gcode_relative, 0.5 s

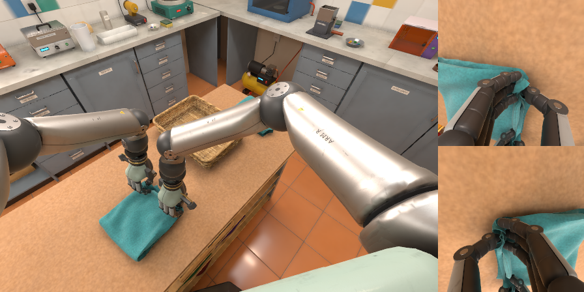R 449 71 24, -15 17 -97, -65 73 22, 2, tips 0 -24 143, 23 -12 140, 0 -4 144, -23 -11 141. L 564 176 25, -16 16 -97, 65 -73 -23, 3, tips 0 24 143, 23 8 143, 0 3 145, -23 8 143. Base. Camera 131 -18 721, 63 -15 -76, -23 -97 0

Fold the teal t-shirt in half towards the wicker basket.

T1 G91 G1 X-4.1 Y4.2 Z-2.0 A1.3 B1.0 C0.0 S0.0
T2 G91 G1 X-3.5 Y4.3 Z-1.3 A1.2 B0.7 C-0.1 S0.0
